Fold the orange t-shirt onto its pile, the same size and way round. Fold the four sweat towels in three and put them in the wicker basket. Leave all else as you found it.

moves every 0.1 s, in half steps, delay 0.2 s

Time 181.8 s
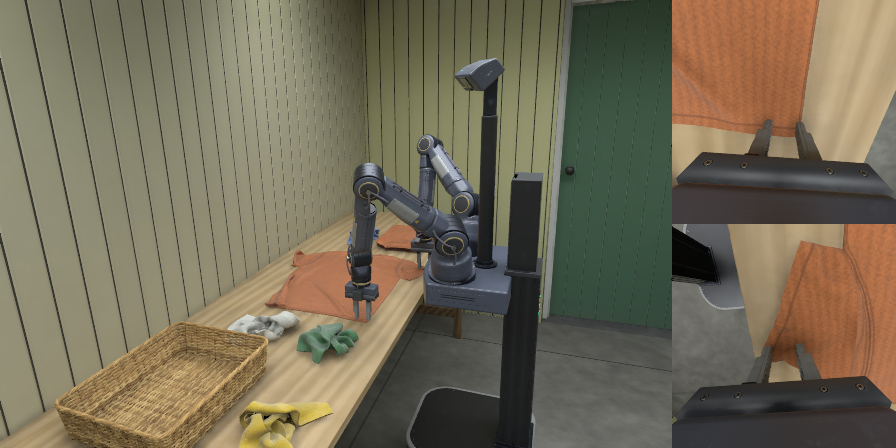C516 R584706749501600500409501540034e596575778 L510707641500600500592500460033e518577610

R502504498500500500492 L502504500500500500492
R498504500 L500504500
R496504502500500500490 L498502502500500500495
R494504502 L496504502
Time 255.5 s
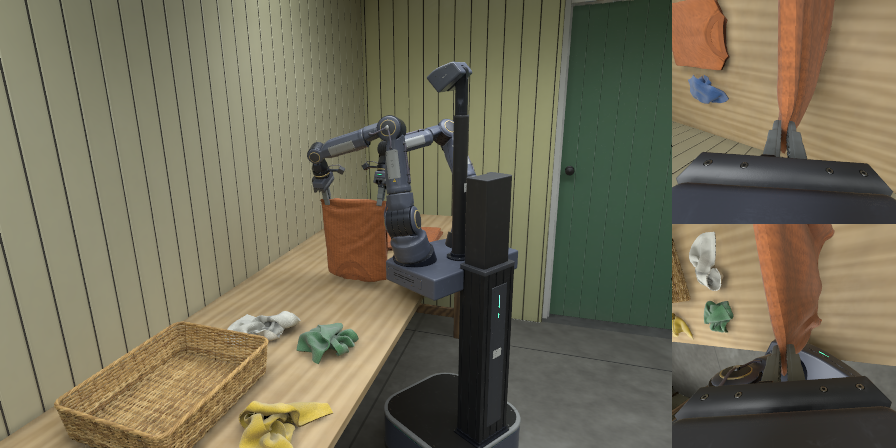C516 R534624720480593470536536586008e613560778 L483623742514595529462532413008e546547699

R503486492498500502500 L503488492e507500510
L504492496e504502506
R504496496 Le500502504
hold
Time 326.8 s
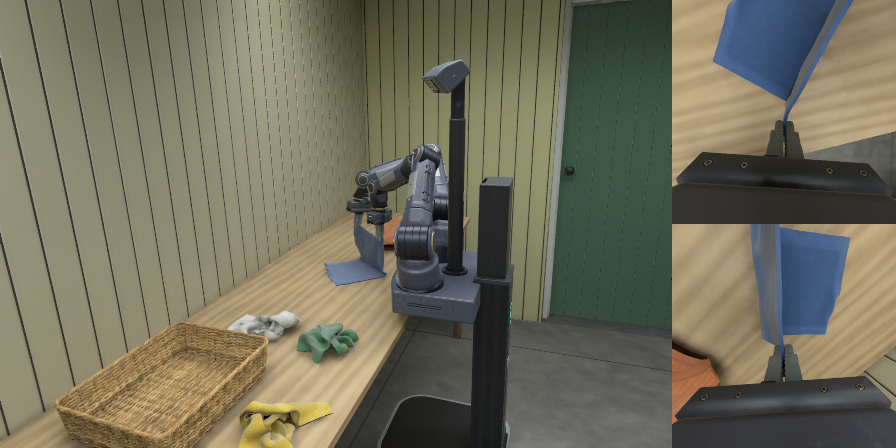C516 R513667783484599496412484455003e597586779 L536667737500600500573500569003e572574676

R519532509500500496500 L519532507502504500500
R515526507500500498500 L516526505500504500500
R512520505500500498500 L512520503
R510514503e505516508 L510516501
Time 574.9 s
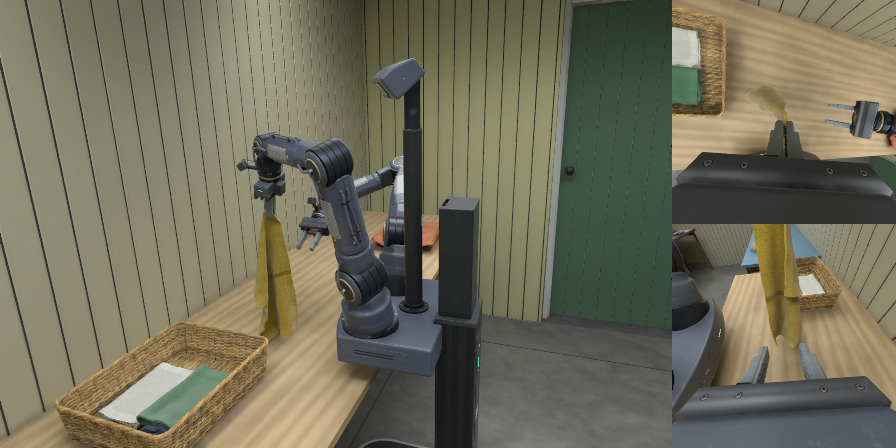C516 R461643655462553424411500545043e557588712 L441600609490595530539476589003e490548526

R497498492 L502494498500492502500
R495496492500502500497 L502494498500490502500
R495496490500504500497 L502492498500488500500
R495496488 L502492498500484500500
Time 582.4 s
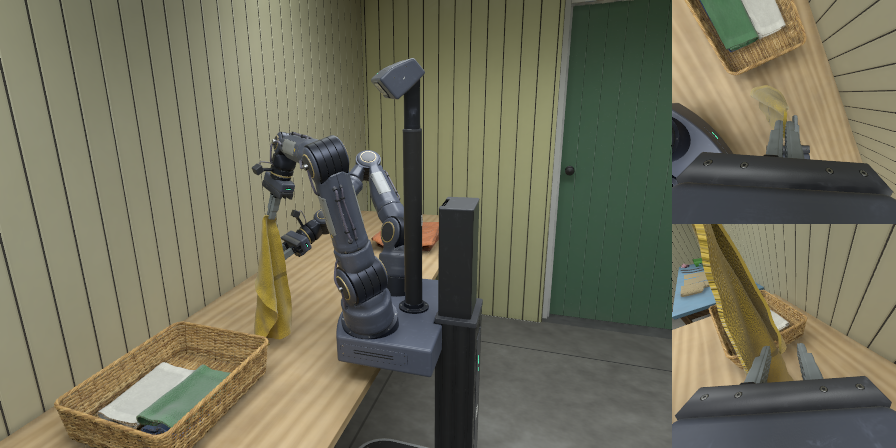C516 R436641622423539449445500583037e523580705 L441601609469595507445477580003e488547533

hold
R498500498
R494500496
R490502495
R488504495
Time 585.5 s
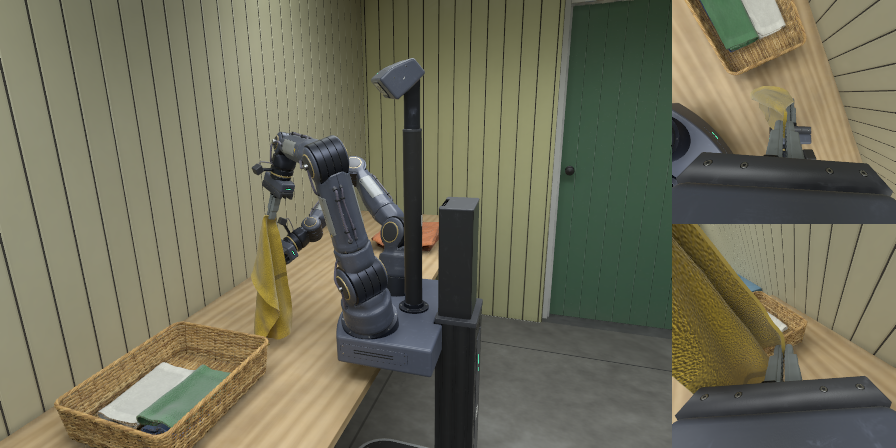C516 R425646617423539450445500584003e509584702 L441601609469595507445477580003e488547533

hold
R502496502500498498500 L502498498500502500500
R504494506502498498500 L502496498500506500500
R507492510502498498500 L502494498500508500500
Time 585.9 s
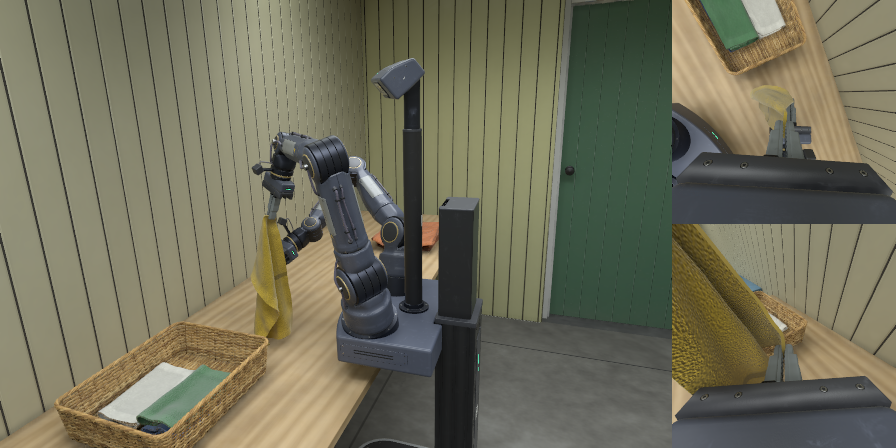C516 R425646617423539449445500584003e509585702 L441601609469595507445477580003e488547533

R507490510502498498500 L502494498500510500500
R507488514502496498500 L500494498500512500500
R507486516504496496500 L500494498500514500500
R507484520504494496500 L500494498500516500500
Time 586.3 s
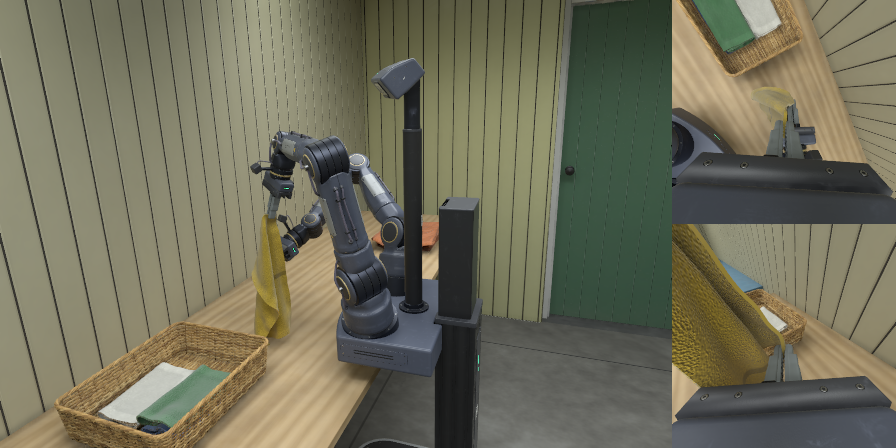C516 R425644619425541449444500583003e512582701 L441601609470595508450477584003e489547532

R509482519504494496500 L500492498500518500500
R510482521504494494500 L498492498498522500500
R510480523506494494500 L498490498498524500500
R508480525506492494500 L496490498500526500500
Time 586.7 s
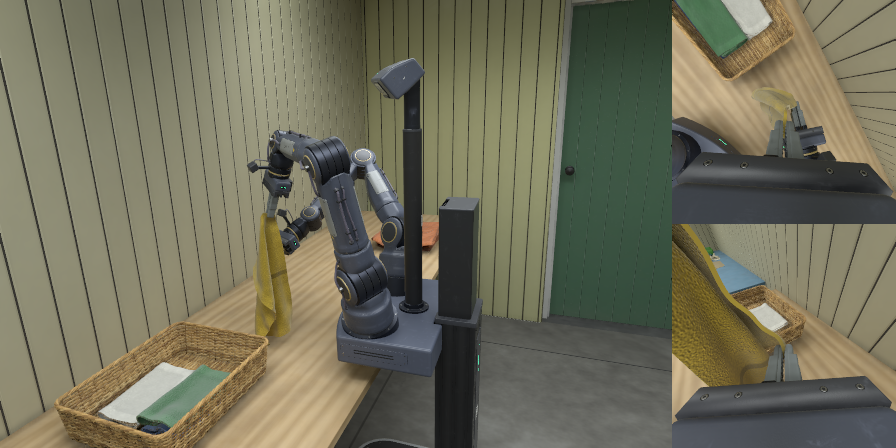C516 R427641623428545447441500581003e518578701 L440599609471595512461477589003e489547531

R508478527508492493500 L496490498500528500500
R508478525510494493500 L496492500498528500500
R508478525512496493500 L496492500498528500500
R508478527512496493500 L496492500498530500500
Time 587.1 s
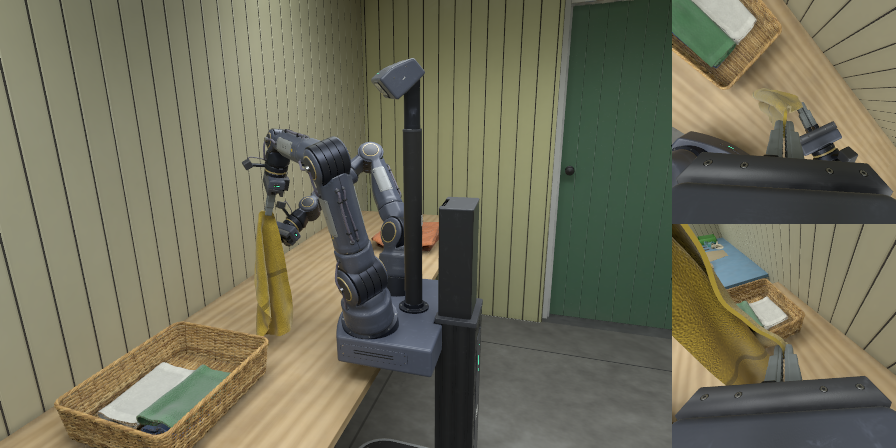C516 R428637629433551446437499577003e525572698 L439598609474595516479478595003e489547529

R506480528512496493500 L496492500500530500500
R504480528514496493500 L496492500500530500500
R504480528514496493500 L494492500498528500500
R504480526514496493500e514474469 L494494500496528500500
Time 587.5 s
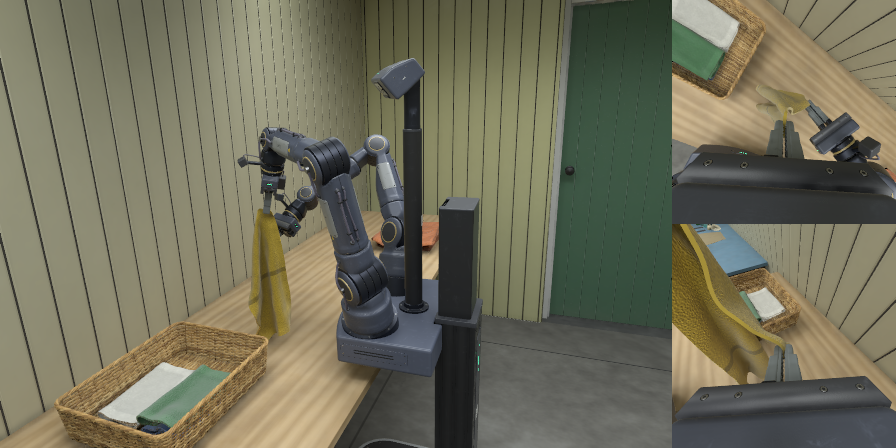C516 R429633635437558448435497576003e531565693 L438596610478595521499479598003e489547529

R504480526514498493500 L494494502494528502500
R504480524512498495500 L494494500494528504500
R504482526512496495500 L492492503494528504500
R502482524514496493500 L492494503494528504500
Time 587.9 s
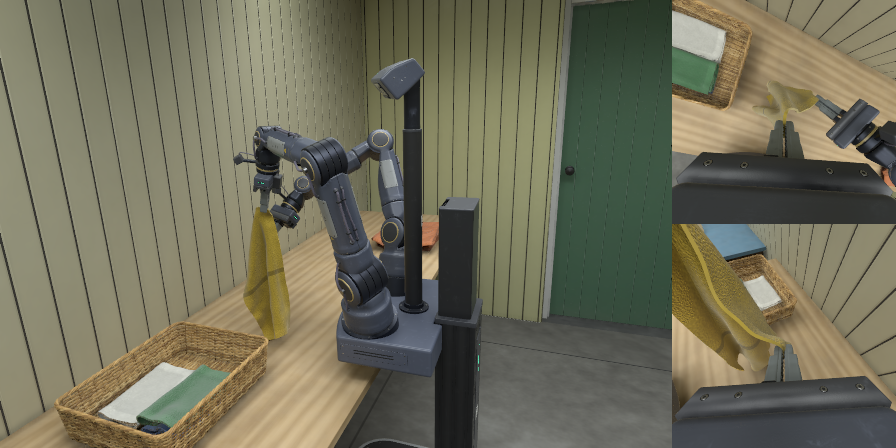C516 R430629640442566453433493574003e534559686 L436595610482596522519482597003e487548530

R502482524514496493500 L490496503494528504500
R500480522514498493500 L490494501494528504500
R500480522512498493500 L488494503492528505500
R499480520512496495500 L488494505492528507500
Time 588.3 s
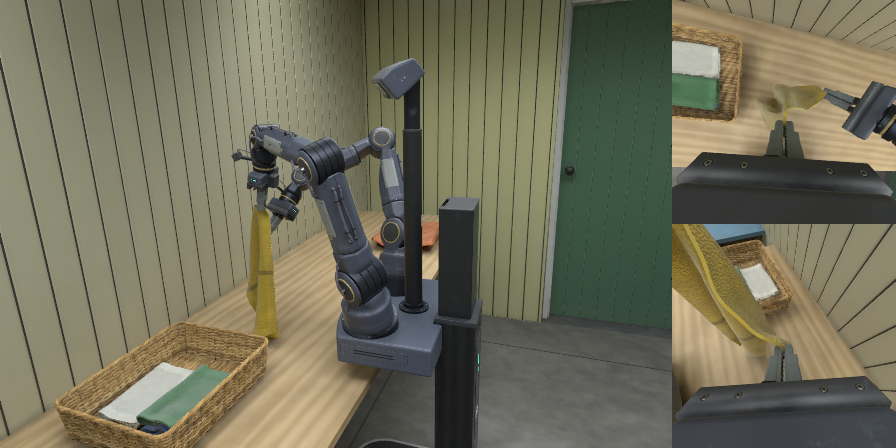C516 R430625646446573458430490571003e535557683 L434594611483596521539487591003e486548532

R499482520514496495500 L488496505494528506500
R499482518514496495500 L488494503494526504500
R499480516514498495500 L486496503494526504500
R497480516514498497500 L484496505494528504500
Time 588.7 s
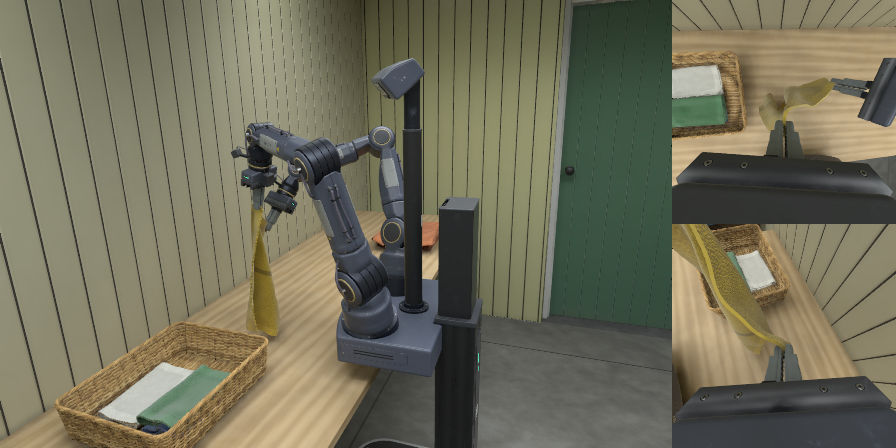C516 R430622650450579463428486568003e535556681 L431593612483597520557493582003e483548535

R497480518514498499500 L486496505494528504500
R497480518514498499500 L486496505492528505500
R497478516516498499500 L484498505492528505500
R497480514516496499500 L484498505494528506500
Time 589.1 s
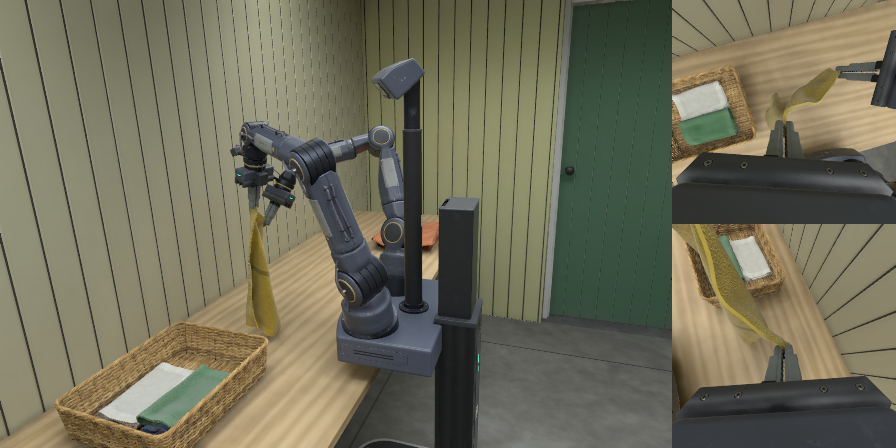C516 R429618654452583470427482566003e534555680 L428593613485597519572498570003e480549537

R495480514514496499500 L484498503494528506500
R495480514514498499500 L482498505497526508500
R495480514514498499500 L480500507497526510500
R495480514516498499500 L479498508499526514500
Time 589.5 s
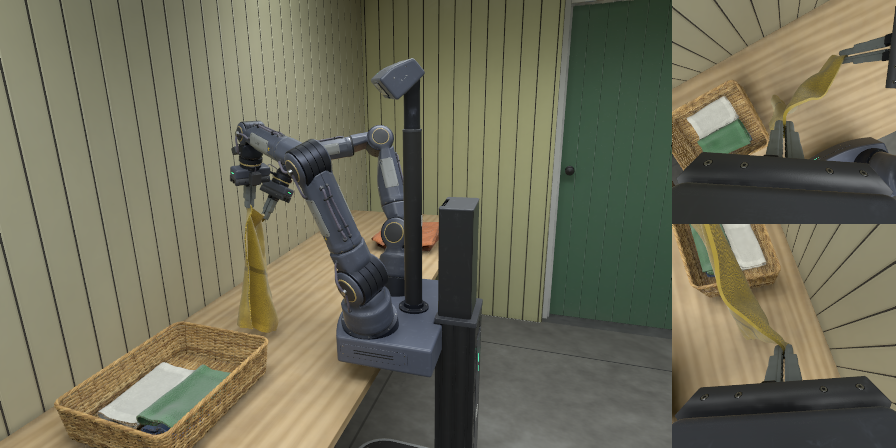C516 R428614657454586478425476562003e533555679 L424593614484597517584504554003e477549540

R495480514514498501500 L479498508499526514500
R493480515514496501500 L477500510499526514500
R493480517514496499500 L475502510497526514500
R493480515514498499500 L475502512497526514500
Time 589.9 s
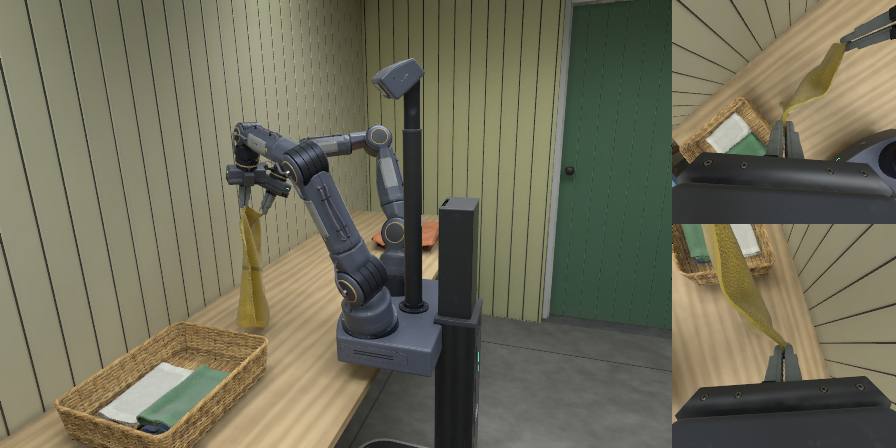C516 R426610661454588486424470558003e531555678 L419593616479596520592512537003e476550541

R493480513516498499500 L475502510497526512500
R493480513516498499500 L473500510499526512500
R491482513514498499500 L473500510499524512500
R491482513514498499500 L475502512499524514500
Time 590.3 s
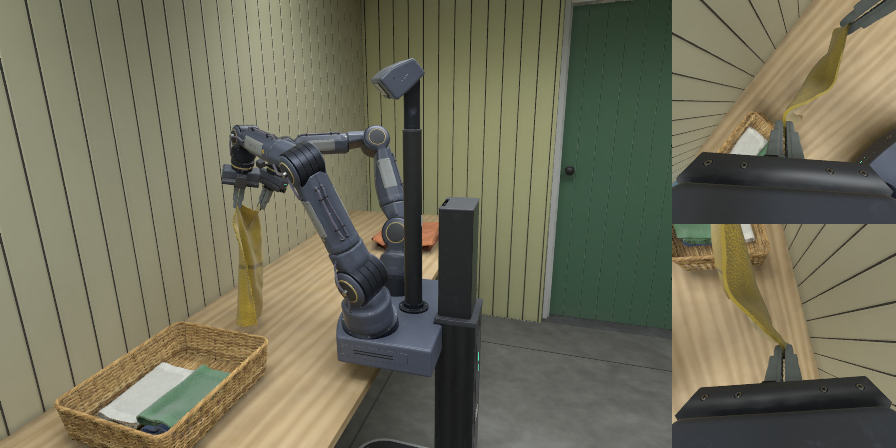C516 R424606664456590495423465553003e529555677 L413594619474594522596522519003e474551543

R491482513514496499500 L477502512499524514500
R491482511514496501500 L477502510499524512500
R491484513512498501500 L479502508499522512500
R489484511512498501500 L480502507501520512500
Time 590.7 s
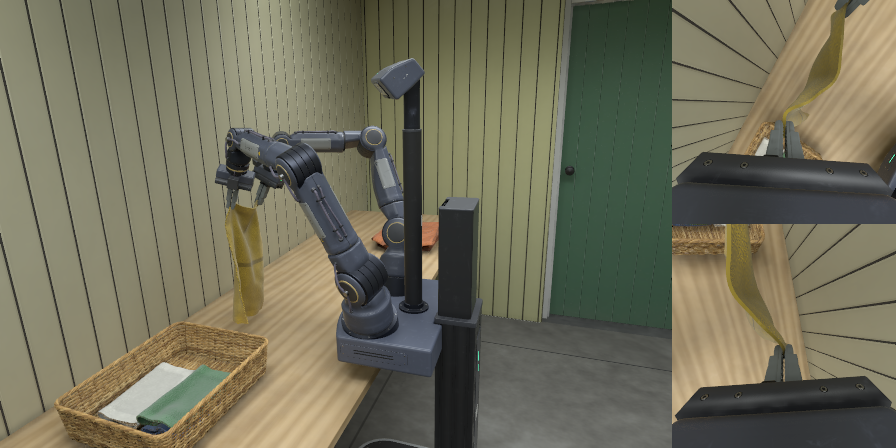C516 R422603667457590502421461548003e525555676 L408594622470592526595531502003e471552543

R489484511510496501500 L481502509503520510500
R491486509510496501500 L483502509503518510500
R491488509510496501500 L482502507503518510500
R490490507508498501500 L484502505501516510500
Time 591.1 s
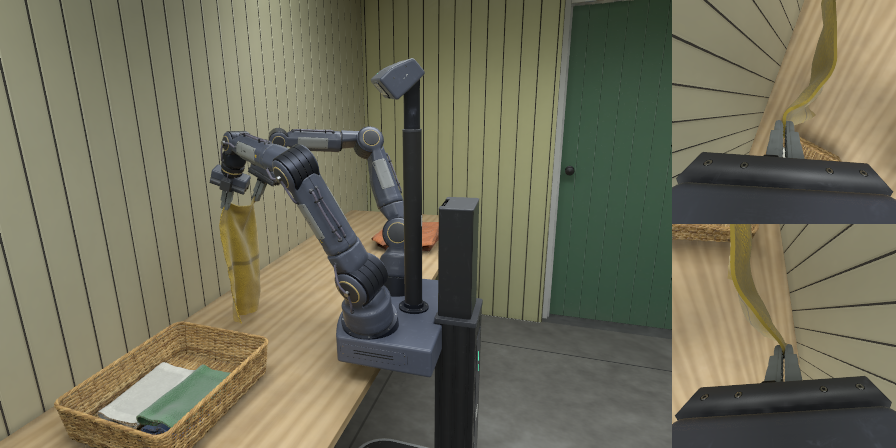C516 R419600669456589509421457543003e523555675 L403595624468589531592537488003e469553543

R491488509508498501500 L484502505501514508500
R491490509508498501500 L486502507503514508500
R490490507508498501500 L488502505502514506500
R492492505506498502500 L490502505502512506500
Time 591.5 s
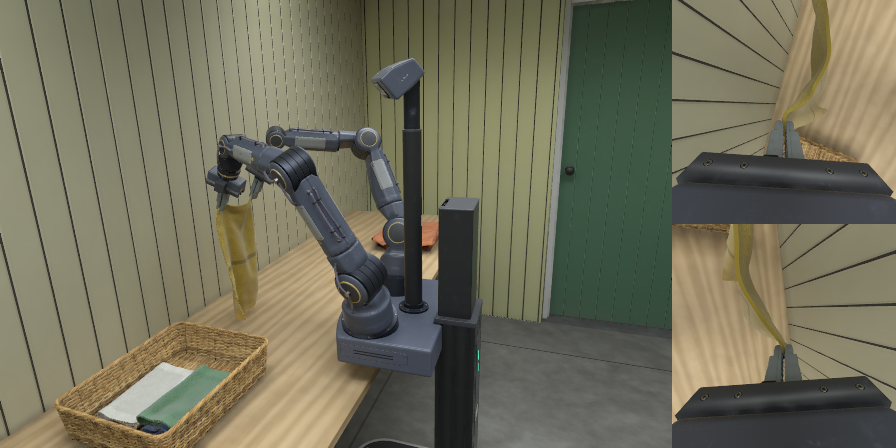C516 R417598671456589513420454539003e521556674 L399596625466587536588543479003e468553543

R494492504506498502500 L490500505502510506500
R494492506506498502500 L492502505500510506500
R494492504504498502500 L494500502500508504500
R496494502504498502500 L494500502500508504500
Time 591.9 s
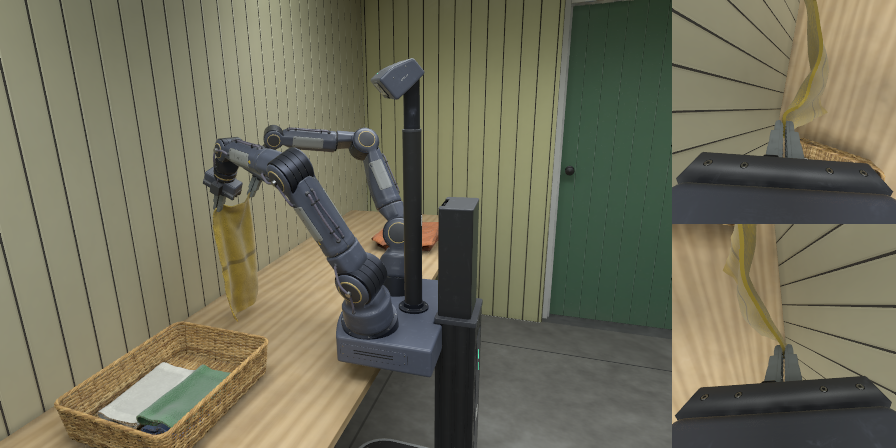C516 R415596673455588517420452536003e519556674 L396596626465585540584547472003e466554542

R498494502 L494500502502506504500
R498494502 L496500502500504504500
R498496502502500500500 L498500500500504502500
hold
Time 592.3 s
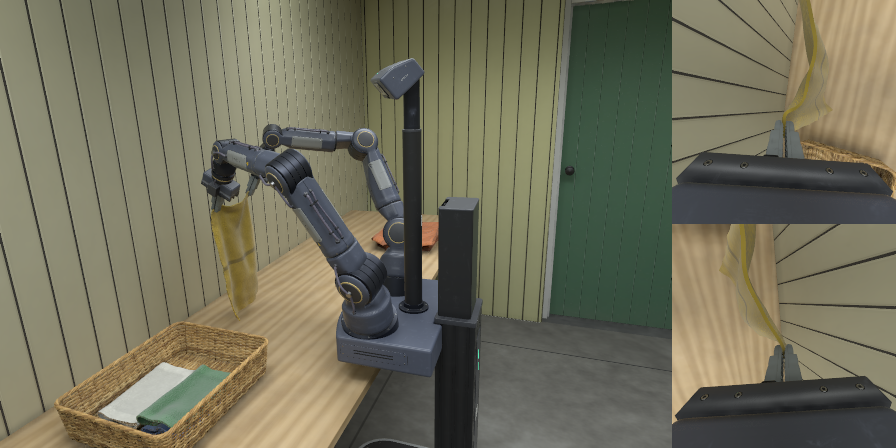C516 R414595674454587518420450534003e518556674 L395597627465584542581550468003e465555542

R502498498
hold
hold
hold
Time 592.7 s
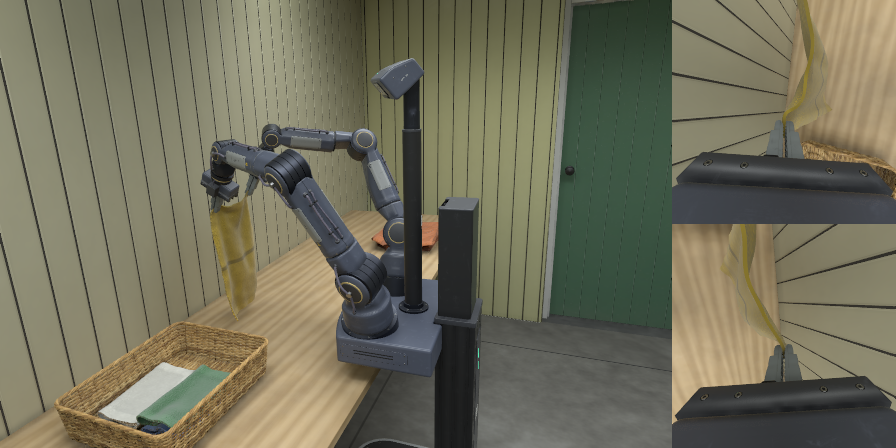C516 R413595674454587519420450533003e517557673 L394597627466584543580550467003e465555542

hold
hold
hold
hold
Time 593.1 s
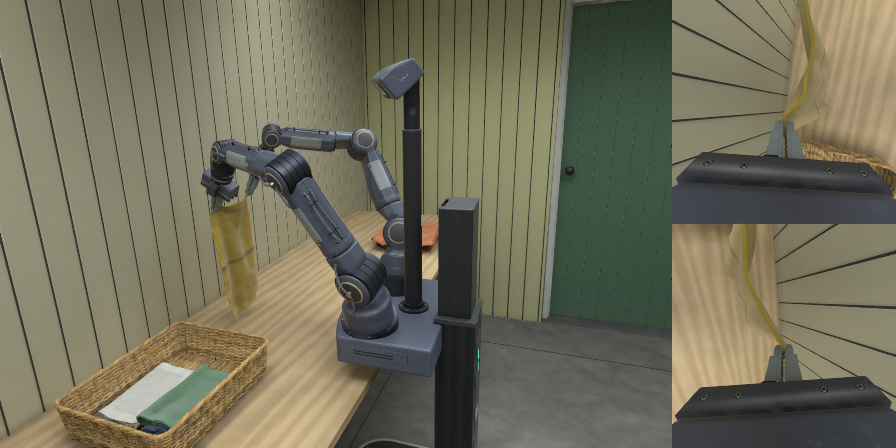C516 R413595674454587519420450533003e517557673 L394597627465584543580550467003e465555542

hold
hold
hold
R502504500 L502504500
